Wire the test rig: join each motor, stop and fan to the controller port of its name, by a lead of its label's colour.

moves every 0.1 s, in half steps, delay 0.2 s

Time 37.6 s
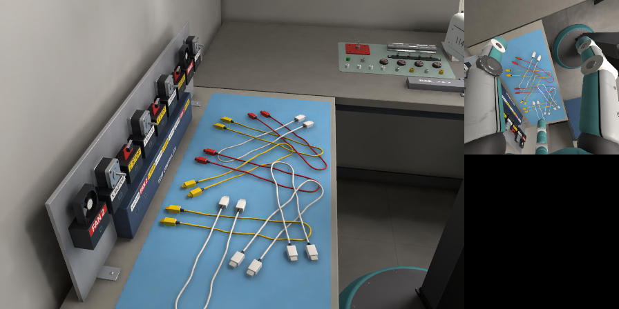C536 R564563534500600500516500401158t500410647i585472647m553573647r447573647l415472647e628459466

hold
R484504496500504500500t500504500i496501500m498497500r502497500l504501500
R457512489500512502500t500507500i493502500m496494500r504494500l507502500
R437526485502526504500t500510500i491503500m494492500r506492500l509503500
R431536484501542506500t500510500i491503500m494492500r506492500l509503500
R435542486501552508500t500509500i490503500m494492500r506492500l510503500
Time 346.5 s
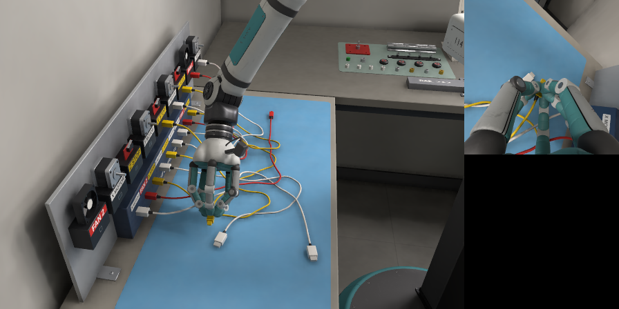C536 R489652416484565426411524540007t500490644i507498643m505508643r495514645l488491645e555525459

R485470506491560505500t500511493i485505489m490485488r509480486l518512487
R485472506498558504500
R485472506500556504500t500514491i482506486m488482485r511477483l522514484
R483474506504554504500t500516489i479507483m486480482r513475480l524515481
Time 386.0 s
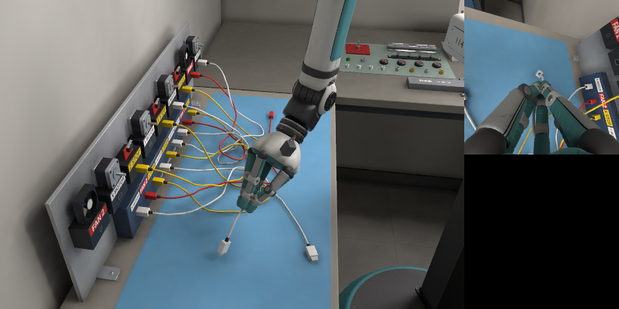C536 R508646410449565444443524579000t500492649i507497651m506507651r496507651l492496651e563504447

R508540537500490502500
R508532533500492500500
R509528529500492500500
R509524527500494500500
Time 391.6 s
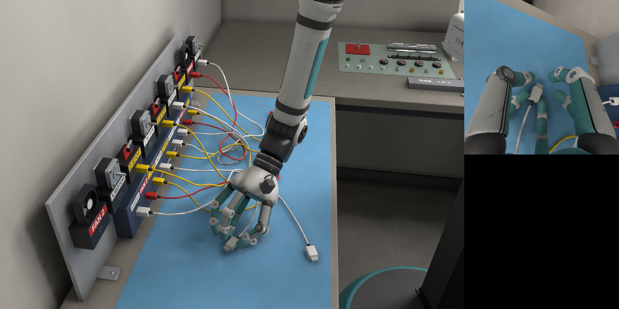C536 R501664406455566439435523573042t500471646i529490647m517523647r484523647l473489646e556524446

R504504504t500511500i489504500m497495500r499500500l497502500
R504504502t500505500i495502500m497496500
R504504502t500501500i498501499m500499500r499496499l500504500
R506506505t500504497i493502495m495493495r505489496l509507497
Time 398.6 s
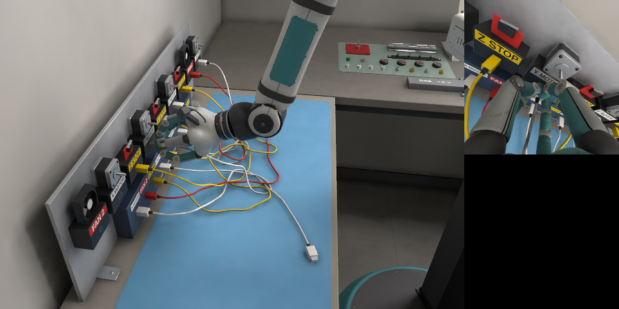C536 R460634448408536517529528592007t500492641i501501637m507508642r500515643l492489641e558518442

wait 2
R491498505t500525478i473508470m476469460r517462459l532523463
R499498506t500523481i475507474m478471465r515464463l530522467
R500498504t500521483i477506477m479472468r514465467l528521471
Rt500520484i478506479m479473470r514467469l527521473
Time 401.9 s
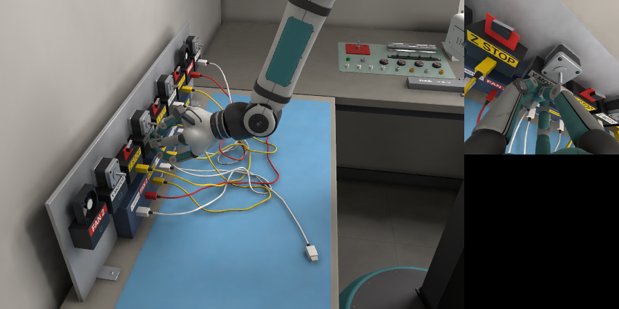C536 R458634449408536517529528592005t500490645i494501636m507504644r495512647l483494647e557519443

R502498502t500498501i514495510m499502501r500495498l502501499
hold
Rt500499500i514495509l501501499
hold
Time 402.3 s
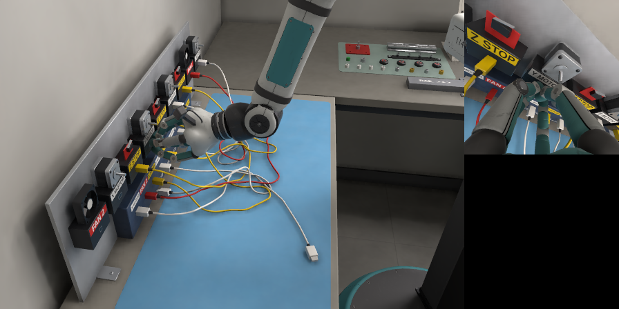C536 R459634449408536518529528592007t500490646i495502637m508507646r494513648l485495647e557519443

hold
R502496500
R510498499t500501500i512496507m499500499r501498499
R523498497500500498500t500499499i512496506m500501499r500500499l501500500
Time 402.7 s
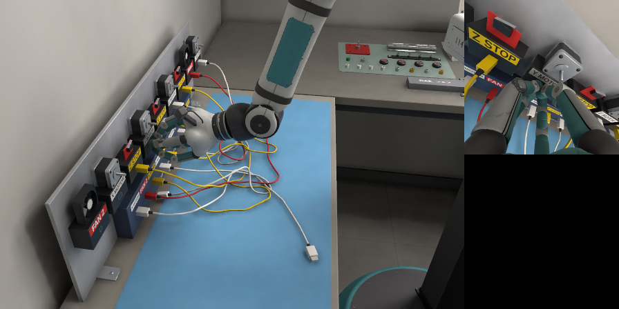C536 R459634449408536518529528592009t500488647i499500640m508509647r493511648l486496647e557519443

R537498492498500496500t500500499i511496505
R552500488497498492500t500497499i512496504m501503499r497504500l498499500
R564504485497498488500t500494499i512496502m503505499r495507500l494498500
R574510484496498481500t500491500i511496501m505507500r494508500l492497500
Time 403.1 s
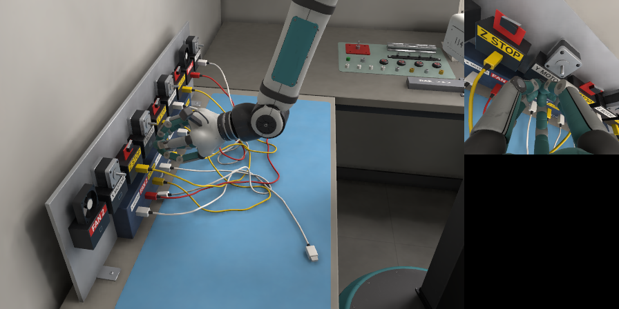C536 R463634448409537517529528591011t500486647i508497644m509512647r493510646l486496647e558516442

R578516483497498477500
R574520484497498477500
R566524485497498477500t500499500
R553524490496498481500
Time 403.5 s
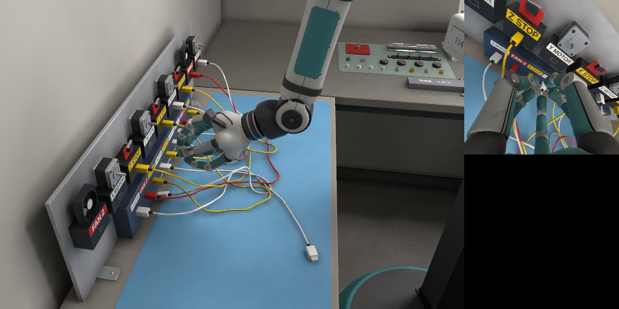C536 R478637444414549515531526591027t500478647i520493646m512517646r488517646l480493646e562509440

R539518492495498487500
R527512495497500492500
R516506498
R508502501500500500500
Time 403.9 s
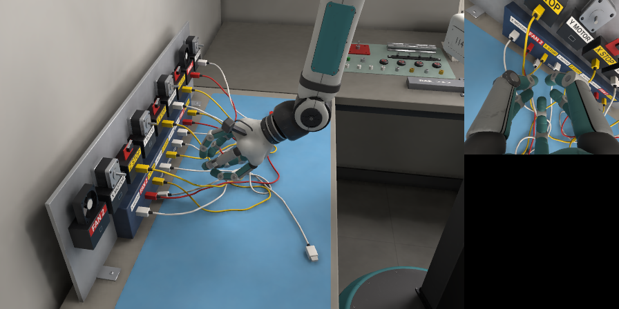C536 R490642441421560512533525591030t500477647i522493647m513519647r487519646l478493646e564506438

hold
hold
hold
hold
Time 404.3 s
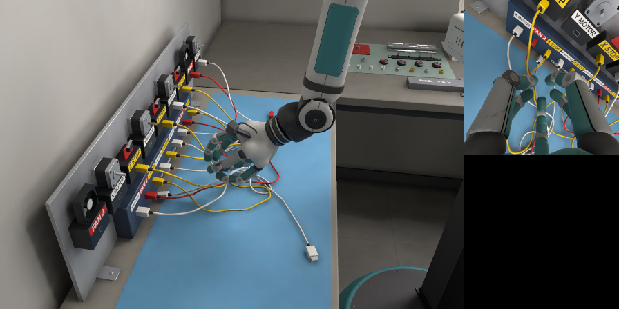C536 R492643440422562512533525591030t500477647i522493647m513519647r487519646l478493646e564506437

hold
hold
R502498504
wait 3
R503510510500482498500
R504520519500464498500
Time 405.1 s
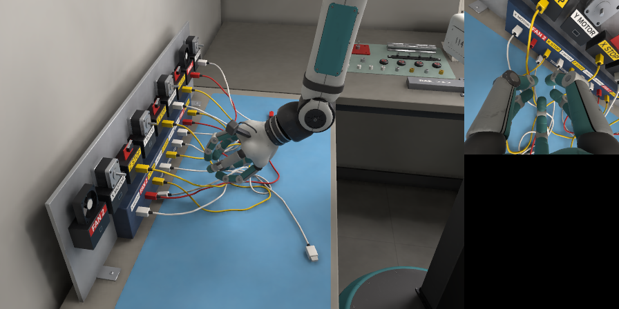C536 R492643441422562512533525591030t500477647i522493647m513519647r487519646l478493646e564506438

R507526527500456498500
R507524525500456498500
R507524523498456496500
R508524521498458496500
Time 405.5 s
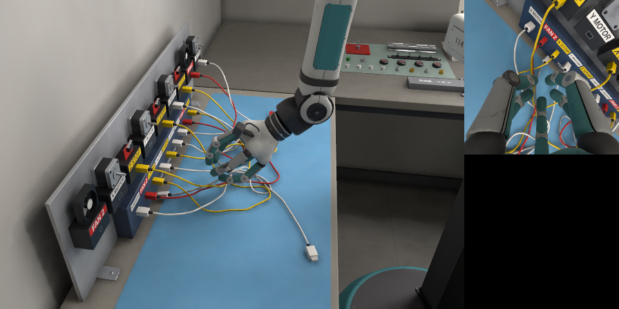C536 R493648444422563493510523597030t500477647i522492647m513519647r487519646l478493646e561508447

R506528515500474498500
R503528506
R500522500500498500500
R502516500t500502500i499501500m499498500r501499500l501501500
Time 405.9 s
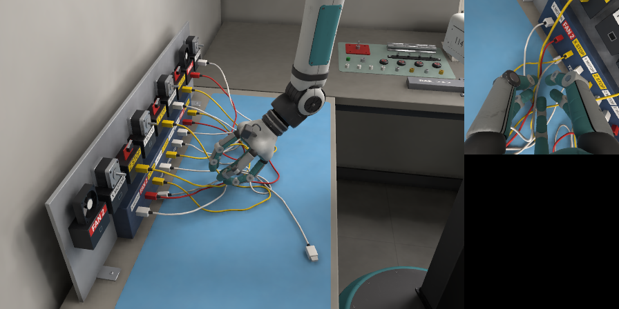C536 R494655446428564475488523596030t500477647i522492647m513519647r487519646l478493646e559514460

R502510500t500505500i495502500m497496500r503496500l504502500
Rt500505500m497496500
Rt500505500i495502500m497496500r503496500l505501500
Rt500505500i495502500m497495500r503496500l505501500
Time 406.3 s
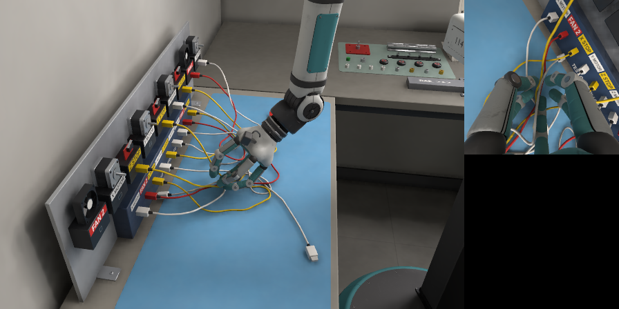C536 R494658446428564475487524596025t500480647i520494647m512517647r488517647l480494647e558517461

Rt500505500i495502500m497495500r503496500l505501500
Rt500505500i495502500m497495500r503496500l505502500
Rt500505500i494502500m496495500r503496500l505502500
Rt500505500i494502500m496495500r503496500l505502500
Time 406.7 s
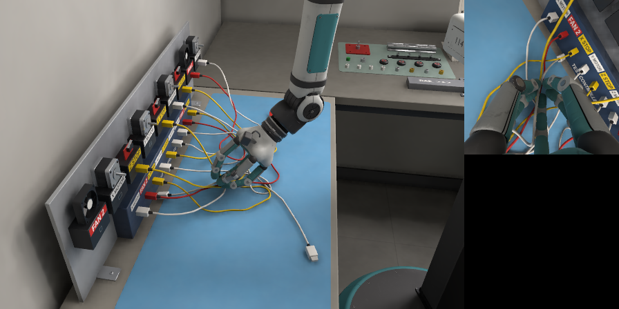C536 R494658446428564475487524596013t500486647i514496647m509512647r491512647l485495647e558517460

Rt500506499i494502499m496494500r503495499l506502499
Rt500506499i491502501m495493500r504495499l507502500
Rt500507499i491503500m494492499r505493501l508502501
Rt500507499i489503498m494492498r505493501l508503500
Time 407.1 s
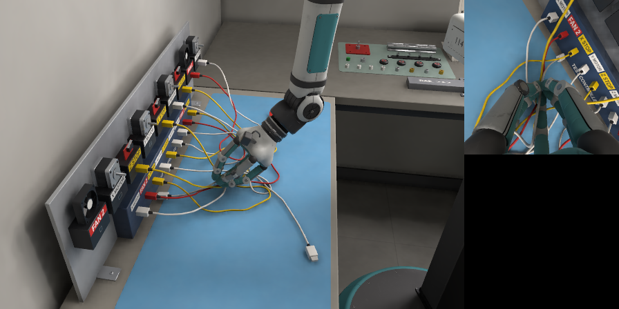C536 R494657446428564475487524596005t500490648i511497649m506509649r493509648l489497648e558517460

Rt500509499m494491496r507491498l510503498
Rt500509498l511503496
Rt500515491i479506489m488482489r513482489l521506489
Rt500524483i465510478m480471478r522470478l535510478
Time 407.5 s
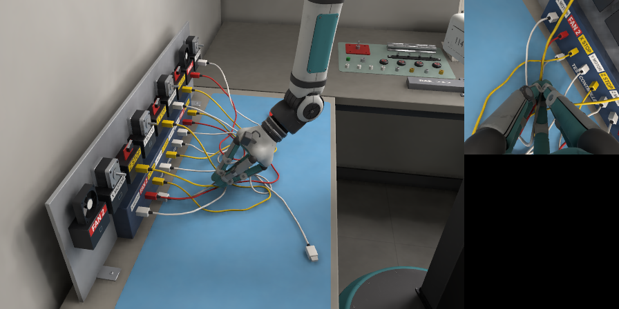C536 R494657446428564475487524596003t500492651i510498652m505508652r493509652l489497652e558517460

Rt500530477i456513467m474463467r527463467l543513468
hold
Rt500530479i458513468
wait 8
R504498502
R512496503500502500500
R519494506
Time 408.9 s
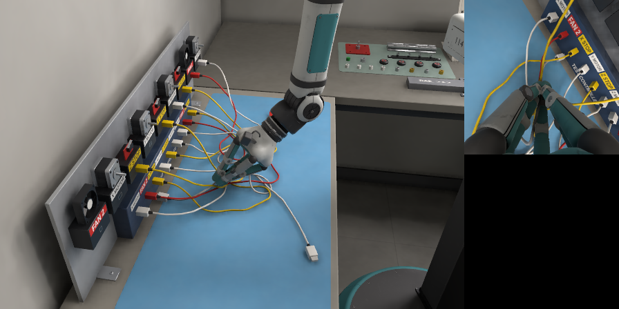C536 R494657446428564475487524596001t500493649i508498651m504507651r495508651l492498651e558517460

R525490509500504500500
R529488509500504500500
R533484510500504500500
R533478512500506500500
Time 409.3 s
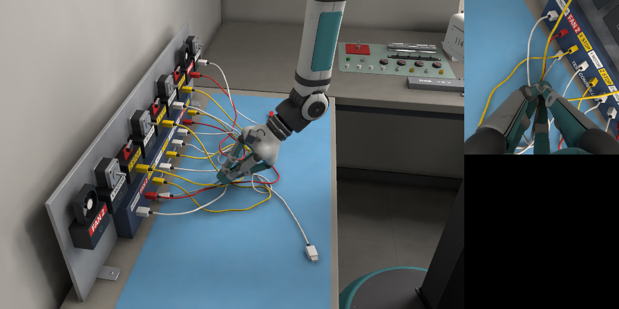C536 R497657447427565476489524597001t500493649i508498651m504507651r495508651l493498651e558515461

R531468512500506500500
R527460509500506500500
R513446508500506502500
R500434504500508502500
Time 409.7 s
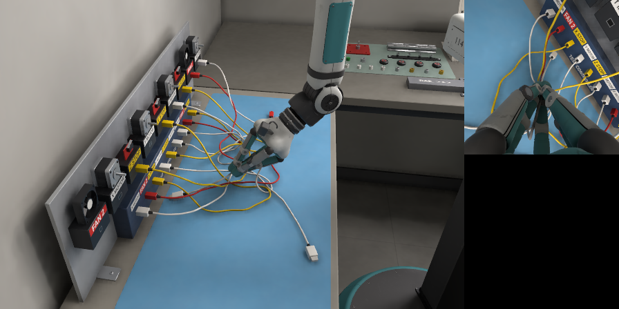C536 R504652450427565479493523597001t500493649i508498651m504507651r495508651l493498651e561510462

R490430503
R484432502
R480438502
R480446500
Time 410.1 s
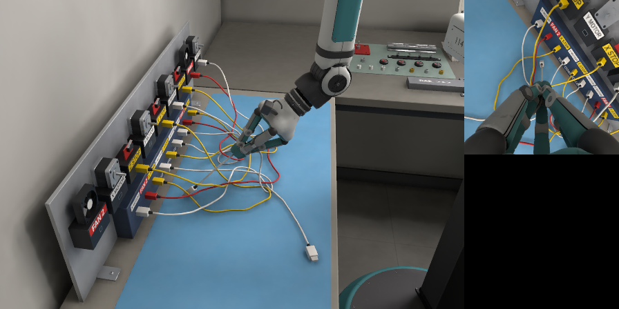C536 R504639451425564482497523597001t500493649i508498651m504507651r495508651l492498651e567498460

R484452498
R490458499
R496462500500498500500
R496466500500496500500
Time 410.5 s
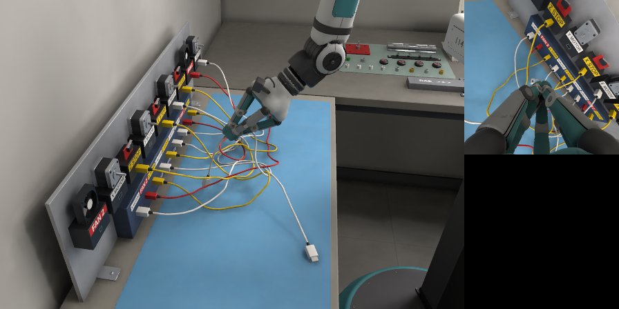C536 R500627451425564482497523597001t500493649i508498651m504507651r495508651l492498651e574489459

R498472502500496500500
R500476502500496500500
R500484502
hold
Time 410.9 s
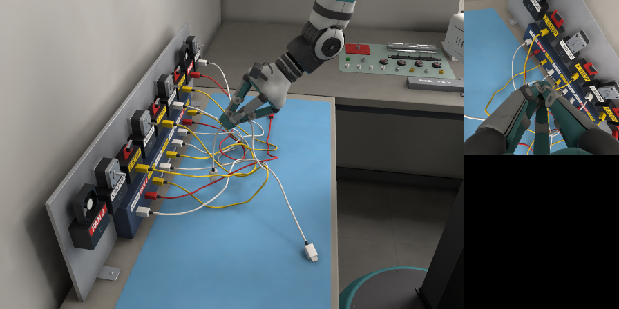C536 R499620450426564481495523597001t500493649i508498651m504507651r495508651l492498651e579483459

hold
R502498500
hold
hold
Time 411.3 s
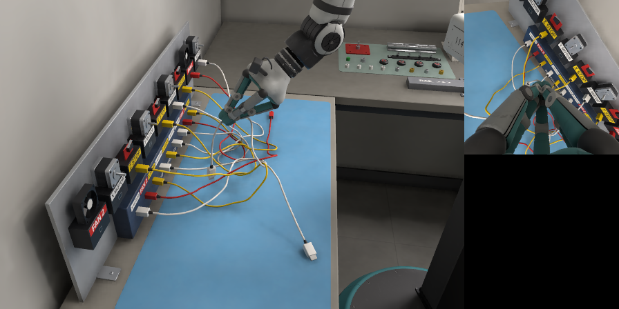C536 R498619450426564480494523597001t500493649i508498651m504507651r495508651l492498651e579483459

hold
hold
R504496500
R512492499498498504500
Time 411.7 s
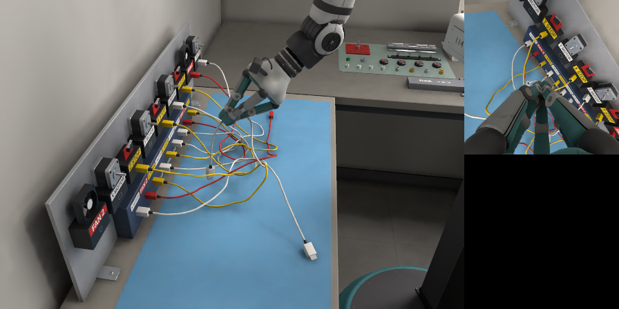C536 R498619450426564480494523597001t500493649i508498651m504507651r495508651l492498651e579482459

R523488497497498506500
R529486495497496506500
R529486491500494502500
R529488489500492500500
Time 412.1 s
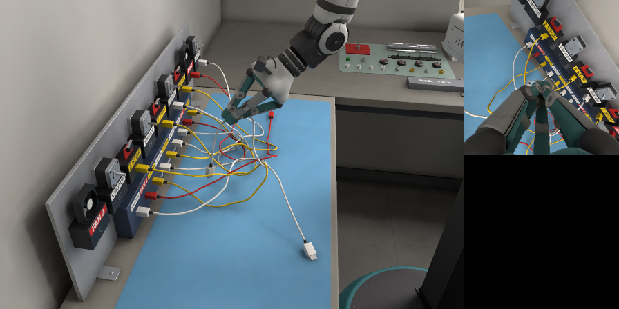C536 R501617450425563479493524597001t500493649i508498651m504507651r495508651l492498651e580482459

R528488485500488500500
R525488477500484500500
R524490465500478500500
R518492448500470500500
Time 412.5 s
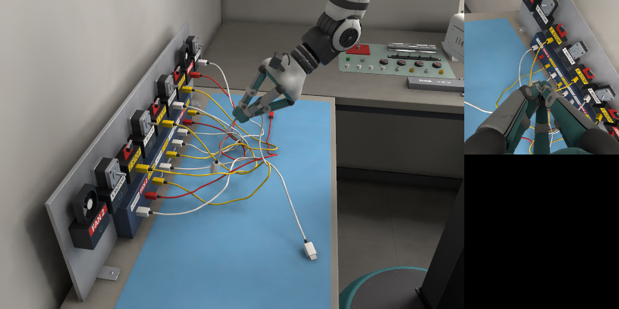C536 R506615447426562474487524596001t500493649i508498651m504507651r495508651l492498651e583479460

R512494435498464500500
R504498430498464500500
R498502431500466500500
R494504431500466500500
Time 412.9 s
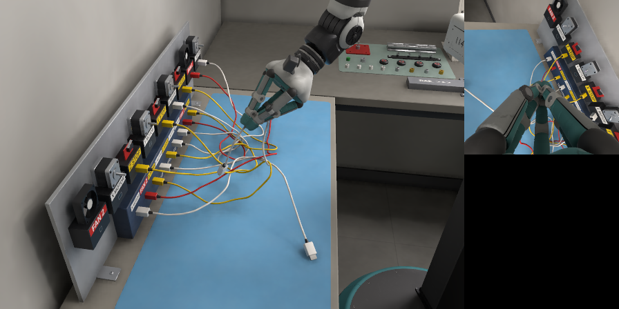C536 R510613435433562459467524591001t500493649i508498651m504507651r495508651l492498651e584478458

R494508431500468500500
R490512432498472500500
R487516434498474500500
R483520436500476500500
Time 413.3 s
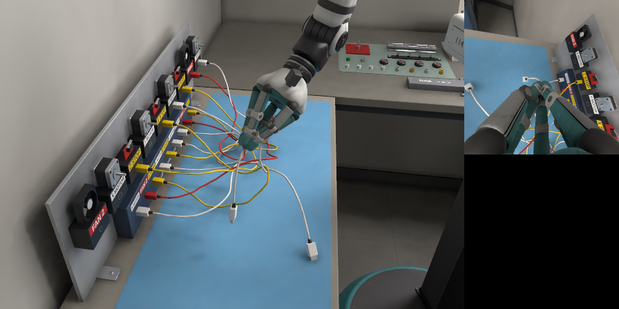C536 R509615420445562444446524581001t500493649i508498651m504507651r495508651l492498651e581481454

R479526437500478500500
R477532441500480500500
R478536447498484502500
R481544458498490502500
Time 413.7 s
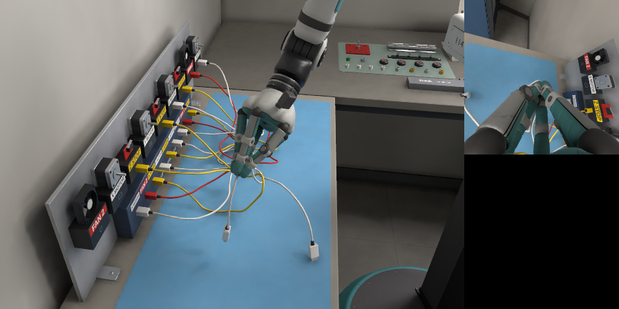C536 R505620405456562435432524569001t500493649i508498651m504507651r495508651l492498651e574488448

R488552468500494500500
R499556494500496500500
R512556516
R517550526
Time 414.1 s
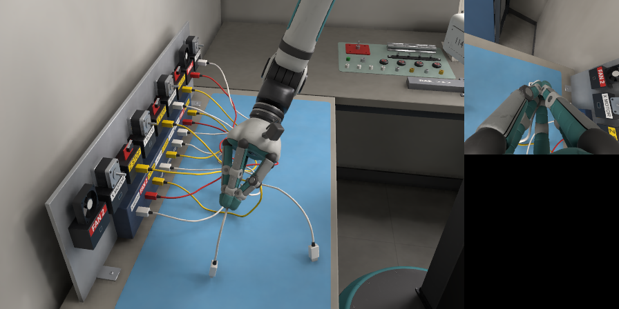C536 R501631394462562431426525563001t500493649i508498651m504507651r495508651l492498651e565501443

R515544526
R513536524
R514530520
R512524517
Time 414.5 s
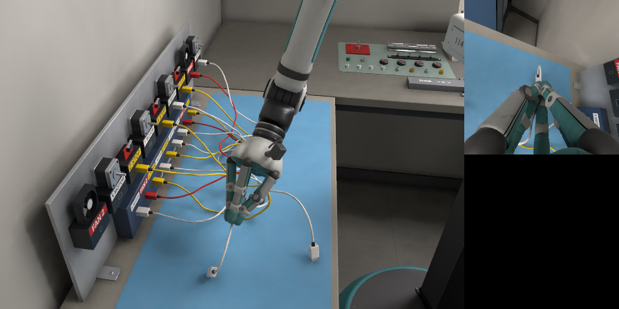C536 R504642399462561431426525562001t500493649i508498651m504507651r495508651l492498651e561508446

R508518517
R507514513
R507510509
R505504507
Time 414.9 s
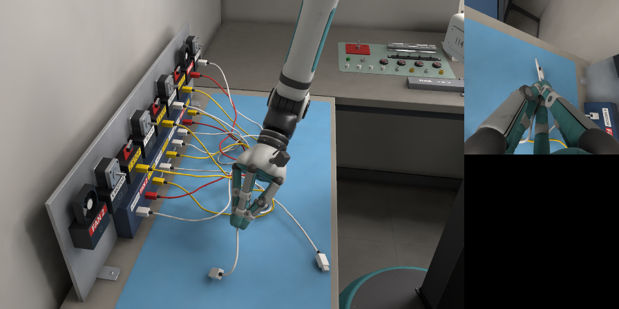C536 R505647402462561431426525562001t500493649i508498651m504507651r495508651l492498651e560511448

hold
hold
hold
R511500495502512500500
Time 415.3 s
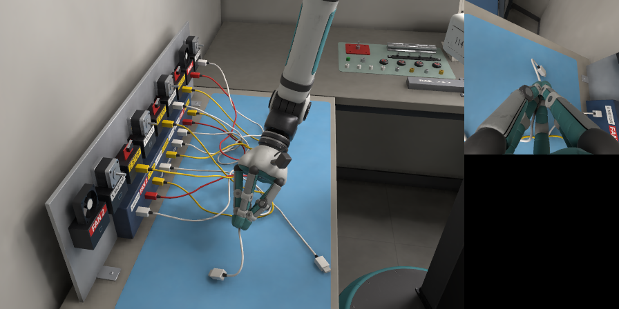C536 R506649403462561431426525562001t500493649i508498651m504507651r495508651l492498651e559513448

R521500490504524498500
R530500485502530498500
R532500486500534500500
R538504484500540500500
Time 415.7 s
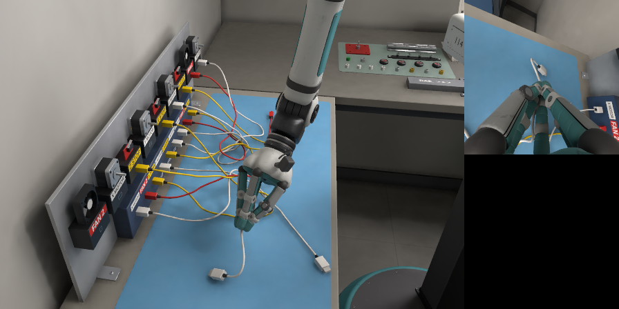C536 R508649402457563435431524569001t500493649i508498651m504507651r495508651l492498651e560511445

R540506483500544500500
R543508479500548500500
R543510479500552500500
R541512481500550500500
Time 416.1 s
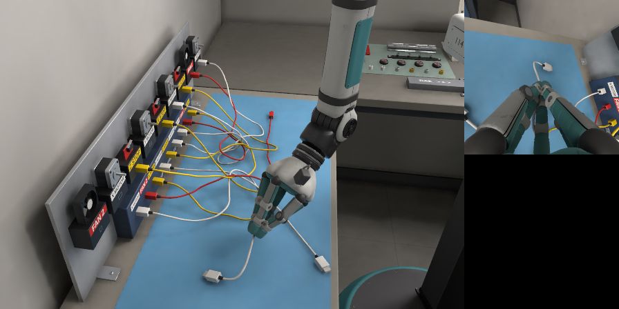C536 R515650399441563450454524585001t500493649i508498651m504507651r495508651l492498651e563509433

R538512482500548500500
R532512486500540502500
R528512487500534502500
R523512489500528500500
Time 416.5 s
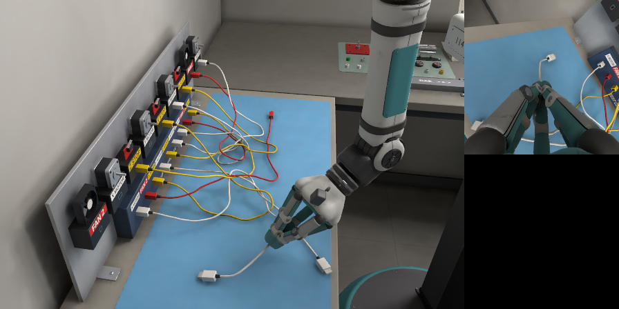C536 R523653395427563474487524596001t500493649i508498651m504507651r495508651l493498651e570511412

R521510490500522500500
R513506495500514500500
hold
R502498500
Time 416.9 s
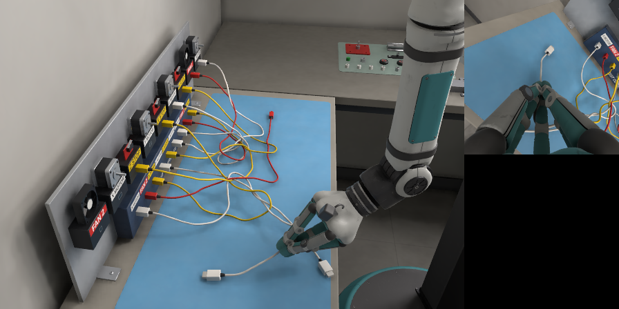C536 R528656392423563490507524597001t500493649i508498651m504507651r495508651l493498651e577514400

R502498502
hold
hold
Rt500529479m475464468l541512469
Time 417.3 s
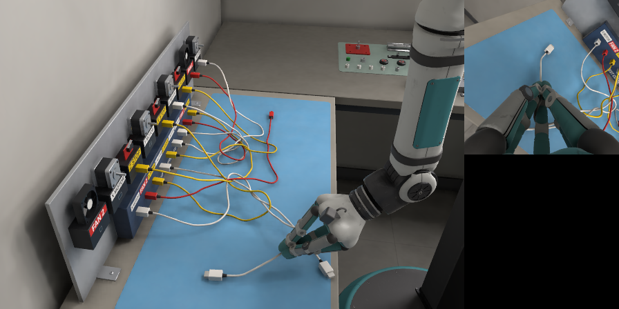C536 R528656392423563492509524597001t500493649i508498651m504507651r495508651l493498651e578515398

Rt500523484i467510476m480471476r521471476l533510477
Rt500507492i486504489m492488489r509487489l513504490
Rt500495497i503499495m502502495r498502495l496498496
Rt500493498i505498495m504504495r497503494l491496497
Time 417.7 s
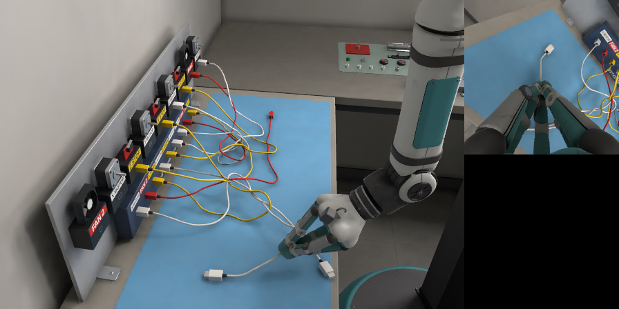C536 R528656392423563492509524597002t500492648i508498651m505508651r495508652l492498651e578515399

Rt500493499i506498495m504505495r497504494l493498494
Rt500497500i503499498m502503499r498503496l497499497
Ri501500500m501501500l500500499
Rt500501500i499500500m499499500r498502499l501500500
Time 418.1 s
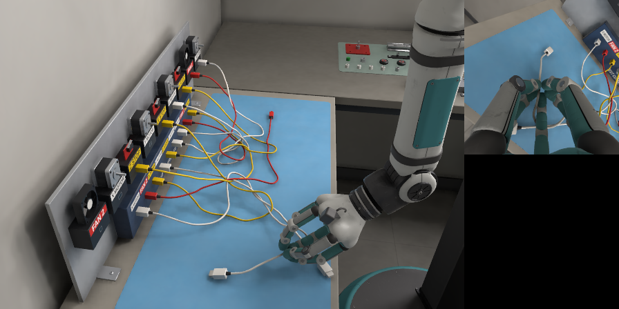C536 R528656392423563492509524597012t500485646i513496645m508511645r492511645l486496646e578515398

Rt500513492i483506489m489485489r509487491l517505489
Rt500523484i470510476m481475476r518475479l530510476
Rt500498502i504499503m502503503r495506505l496499503
Rt500494504m504505504r495506506l492498505
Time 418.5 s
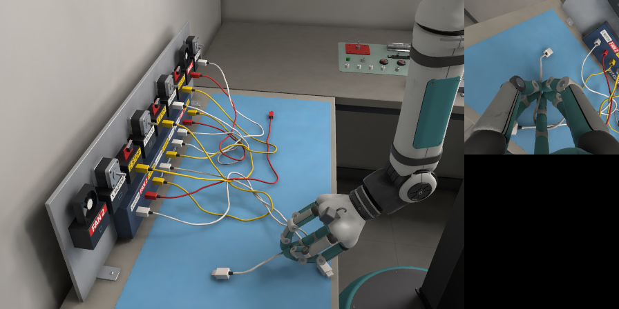C536 R528656392423563492509524597003t500490644i509497643m505507643r494508641l492497642e578515398

Rt500495502i504499502m503503502r497504504l494498503
Rt500499501i501499501m501501501r500499502l499499502
R498498500
R496500500r501498501
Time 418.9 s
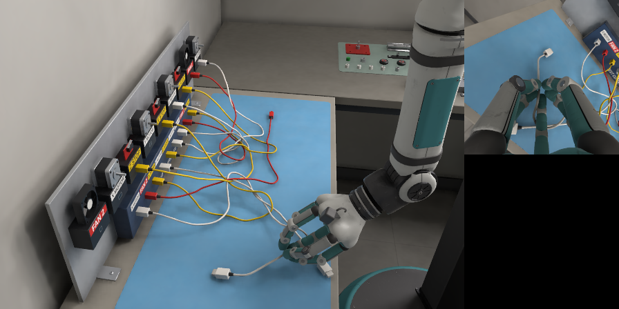C536 R528656392423563492509524597013t500486646i513496646m508511646r491513646l486496646e578515399

R494502499
R492502499500498500500r501499500
R490504497r501499499
R488504497
